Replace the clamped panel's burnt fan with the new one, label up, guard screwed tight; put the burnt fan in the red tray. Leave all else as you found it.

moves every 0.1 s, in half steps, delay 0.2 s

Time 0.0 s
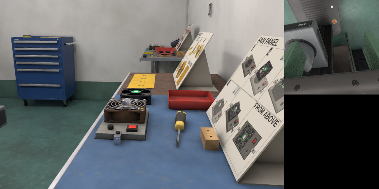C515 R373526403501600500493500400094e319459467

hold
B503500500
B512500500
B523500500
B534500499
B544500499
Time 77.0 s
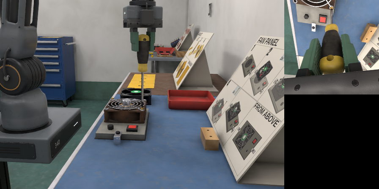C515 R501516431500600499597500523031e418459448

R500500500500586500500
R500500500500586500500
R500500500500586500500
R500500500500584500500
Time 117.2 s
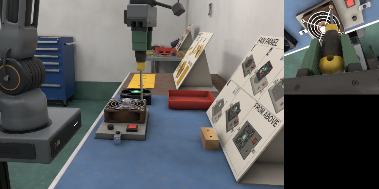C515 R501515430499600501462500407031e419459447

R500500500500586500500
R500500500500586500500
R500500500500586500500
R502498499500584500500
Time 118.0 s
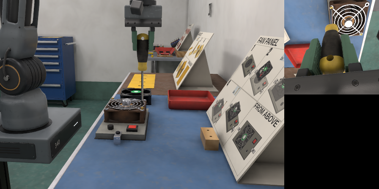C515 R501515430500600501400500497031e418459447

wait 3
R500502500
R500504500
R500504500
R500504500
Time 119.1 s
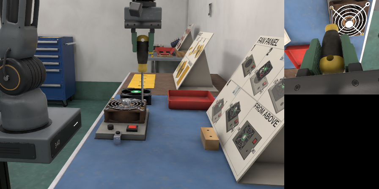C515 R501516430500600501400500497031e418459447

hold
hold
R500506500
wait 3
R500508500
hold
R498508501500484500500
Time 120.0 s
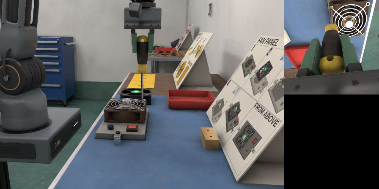C515 R501517430500600501400500497031e418459447

R498506501500462500500
R502506499501450502500
R501508497501446502500
R502508499501446502500
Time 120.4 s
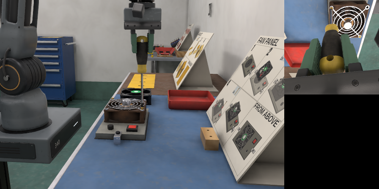C515 R500517430501600501401501485031e418459447

R500508500500446500500
R499508503498444501500
R500508500500444500500
R499508498500444500500
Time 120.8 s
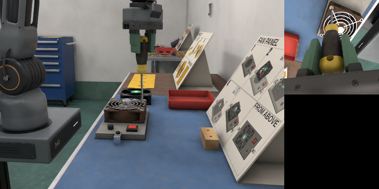C515 R501517430500600501415500448031e419459447

R502508499501446502500
R501508502498446501500
R501508502498446501500
R499508498500446500500
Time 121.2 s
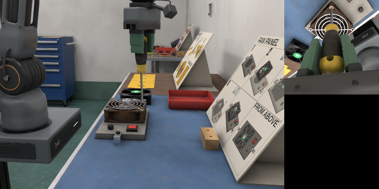C515 R501517430500600501442500418031e419459447

R502508499501444502500
R502508499501446502500
R500508500500446500500
R500508500500446500500
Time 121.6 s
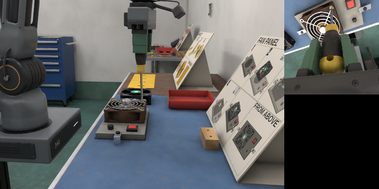C515 R501517430499600500479500402031e419459447

R500508500500444500500
R500508500500446500500
R500508500500446500500
R500508500500444500500
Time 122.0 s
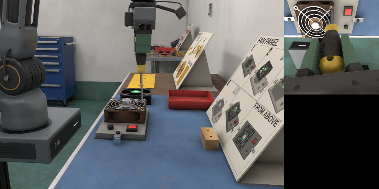C515 R501517430499600500519500402031e419459447

R502508499501444502500
R502508499501446502500
R500508500500446500500
R500508500500444500500
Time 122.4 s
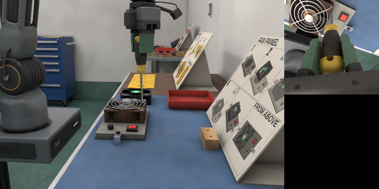C515 R501517431500600499556500417031e419459447

R500508500500446500500
R502508499501446502500
R500508500500444500500
R500508500500446500500
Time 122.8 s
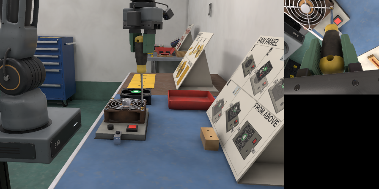C515 R501517431500600499583500445031e418459447

R500508500500446500500
R502508499501446502500
R502508499501446502500
R498500501500464500500
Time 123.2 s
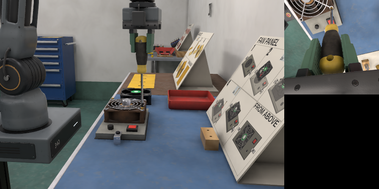C515 R501517431500600499598500482031e418459448

R500498500500490500500
R500496500500504500500
R502496499501508502500
R500496500500506500500
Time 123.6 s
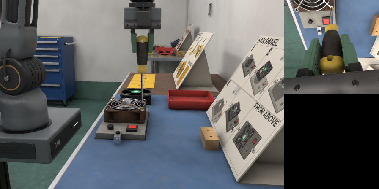C515 R501517431500600499600500507031e418459448

hold
R498496501
R498494501
hold
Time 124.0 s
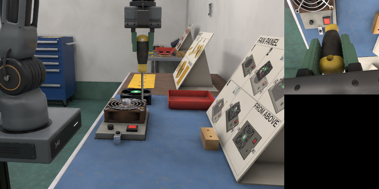C515 R501516431500600499600500503031e418459448

R500498500
hold
hold
hold
hold
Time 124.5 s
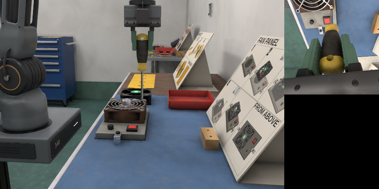C515 R501515431500600499600500503031e418459448

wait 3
R500500500500526500500
R501500502500560500500
R501498502500580500500
R502498499500584500500
R502500499500586500500
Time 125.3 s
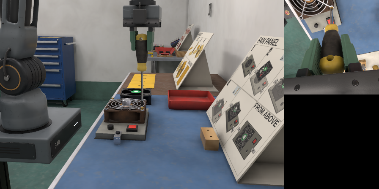C515 R501515431500600499597500474031e418459448

R500500500500586500500
R500500500500586500500
R499498498500586500500
R500500500500586500500
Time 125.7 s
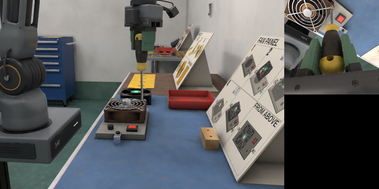C515 R501515431499600499562500422031e419459447

R500500500500586500500
R500500500500584500500
R500498500500586500500
R500500500500586500500
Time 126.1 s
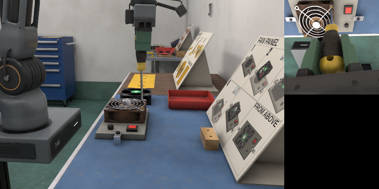C515 R501515430499600500503500400031e419459447

R500500500500586500500
R500500500500586500500
R496498501499586498500
R498500501499586498500
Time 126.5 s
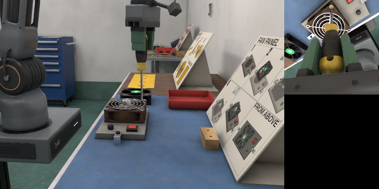C515 R501515430499600500442500418031e419459447

R502500499500586500500
R503500501500586500500
R500498500500586500500
R500498500500560500500
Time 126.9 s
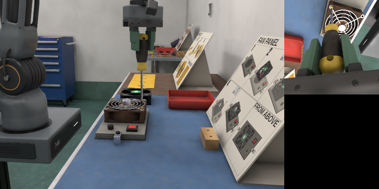C515 R501515430499600501405500469031e418459447

hold
hold
R496500501499500498500
hold
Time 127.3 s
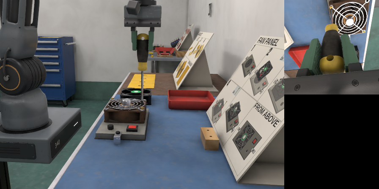C515 R501515430500600501400500504031e418459447

hold
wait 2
R500500500
R500504500
R500506500
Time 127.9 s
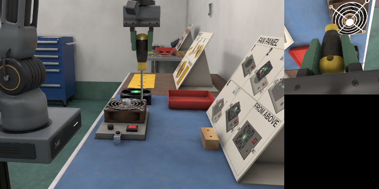C515 R500515431500600500400500504031e418459448

R499504498
R499504498
R500504500
R500506500
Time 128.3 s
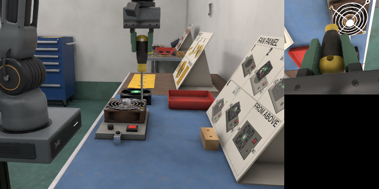C515 R500516430500600500400500504031e418459447

R502506499501500502500
R502504499
R500502500
hold
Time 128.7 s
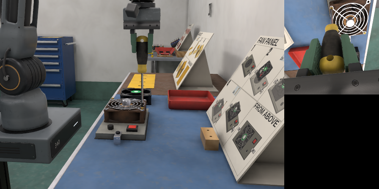C515 R500517430500600501400500504031e418459447

R500504500
R500506500
hold
R500508500
R500508500501494502500
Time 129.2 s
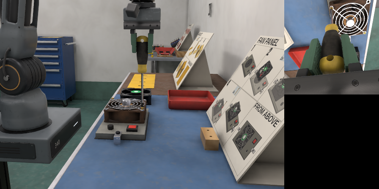C515 R500517430501600500400501504031e418459447

R500508500501470502500
R500508500501448502500
R500508500501440502500
R500508500501440502500
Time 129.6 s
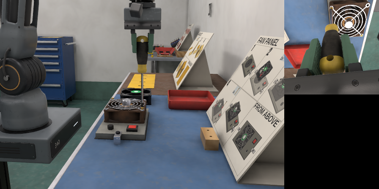C515 R500517430501600501401501489031e418459447

R500508500501440502500
R501508497501438502500
R501508497501438502500
R497508499500438500500
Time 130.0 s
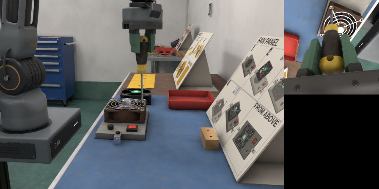C515 R501517430500600501415500448031e418459447

R499508503498438501500
R499508503498438501500
R501508497501438502500
R501508497501438502500
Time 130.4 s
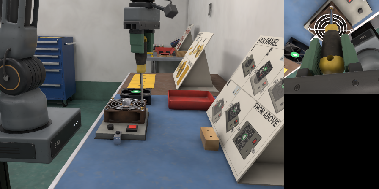C515 R501517430500600500446500416031e418459447

R501508497501440502500
R499508503498438501500
R499508503498438501500
R499508498500438500500
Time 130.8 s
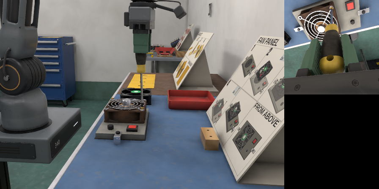C515 R501517430499600501489500401031e419459447

R501508497501438502500
R502508499501438502500
R501508502498438501500
R498506501500448500500
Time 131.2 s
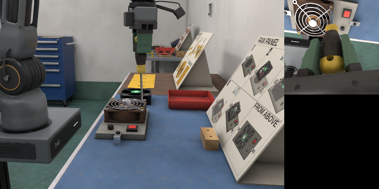C515 R501517430500600500534500406031e418459447

R499498498
R502496499501496502500
R502498499501508502500
R500500500500508500500
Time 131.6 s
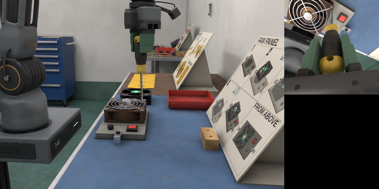C515 R501516430500600500559500419031e418459447

hold
R498498501
hold
hold
hold
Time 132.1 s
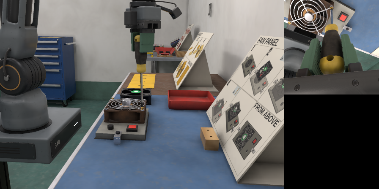C515 R501516431499600500555500417031e418459447

R500490500
R499482503
R491476510
R484476519500502500500
R478482526
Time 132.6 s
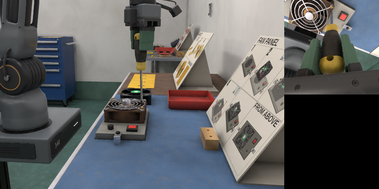C515 R501514431499600500555500417031e418459448

R473492530500504500500
R471496530500504500500
R470498533500506500500
R468500529502506499500
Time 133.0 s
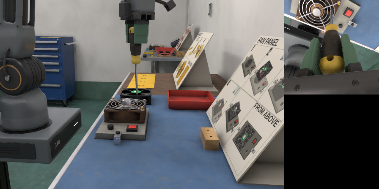C515 R496511436500600499554500416031e413458449

R468498529502506499500
R472498532500506500500
R472500534500508500500
R471502530502508499500
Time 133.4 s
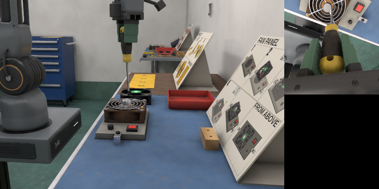C515 R489511442500600500550500413031e405458450

R471500530502506499500
R472502532500504500500
R470506533500504500500
R473512530
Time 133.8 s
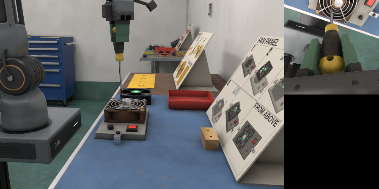C515 R483511449501600500545500411031e398458450

R478516528
R483518522
R487514516
R493506509
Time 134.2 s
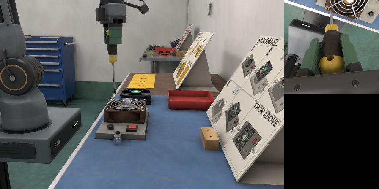C515 R478513456501600500544499410031e393459449

R499502503
hold
hold
hold
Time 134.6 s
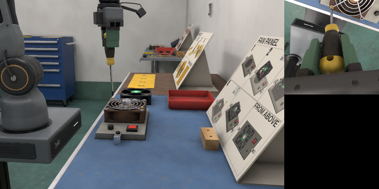C515 R476515458501600500544500410031e392459448

hold
hold
hold
hold
R500498500
hold
R500498500
R500498500
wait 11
R500502500
R500504500
hold
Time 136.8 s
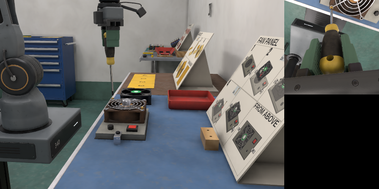C515 R476515458501600500544500410031e392459448

R500502500
R500502500
R500504500
hold
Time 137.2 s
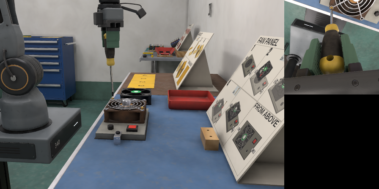C515 R476516458501600500544500410031e392459448

R499502498
R499502498
R500502500
R498502501
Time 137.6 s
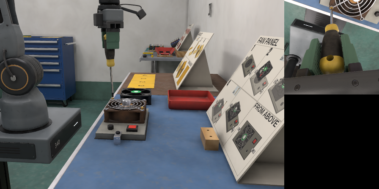C515 R476516458501600500544500410031e392459448

R498504501
R500504500
hold
R500502500
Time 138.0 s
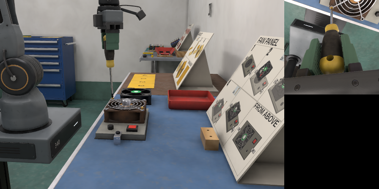C515 R476517458501600500544500410031e392459448

R500502500
hold
hold
R500500500
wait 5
R500502500
hold
hold
R500504500
hold
hold
R499502498
hold
hold
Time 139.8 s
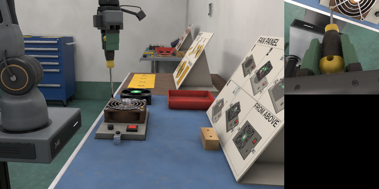C515 R476517458501600500544499410031e392459448

R500504500
hold
R503502501
hold
hold
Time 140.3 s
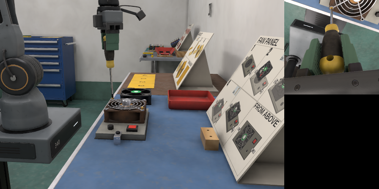C515 R476517458501600500544500410031e391459448

R500504500
hold
hold
hold
R500502500
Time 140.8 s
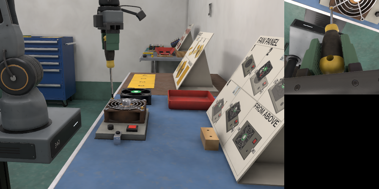C515 R476517458501600500544500410031e392459448

hold
hold
R500504500
hold
hold
R500502500
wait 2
R500504500
R502504499
hold
R501502497
hold
R500502500
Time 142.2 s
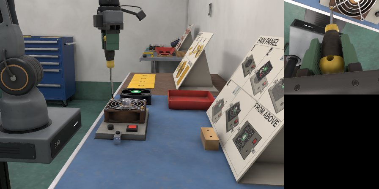C515 R476517458501600500544500410031e392459448

hold
R500504500
R500504500
hold
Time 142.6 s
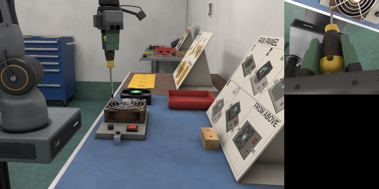C515 R476517458501600500544500410031e392459448

R500502500
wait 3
R500498500
R500496500
R503496503499500503500
R503496501
R504496500499500503500
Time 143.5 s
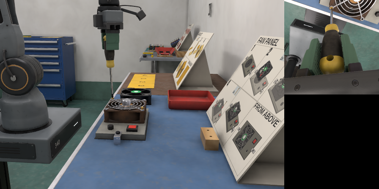C515 R476517458501600500544500410031e392459448

hold
hold
hold
hold
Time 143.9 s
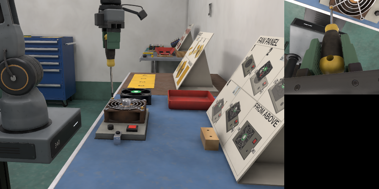C515 R476516458499600499544500410031e393459448

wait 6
R501500502
hold
hold
hold
hold
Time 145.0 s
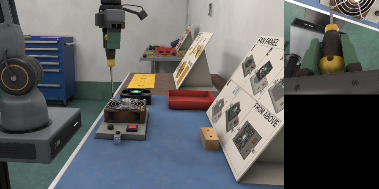C515 R477516459499600499544500410031e393459448

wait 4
R500498500
R498496501
R498494501
R498494501
hold
R500498500
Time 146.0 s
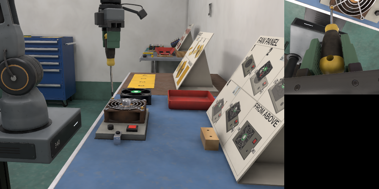C515 R476516459499600499544500410031e393459448

R500498500
hold
R500500500500516500500
R500500500500546500500
R500500500500566500500
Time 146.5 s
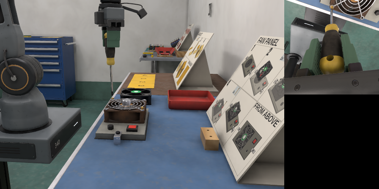C515 R476515459499600499543500410031e393459448

R501500502500572500500
R501500502500572500500
R499498498502572499500
R500498496502572499500
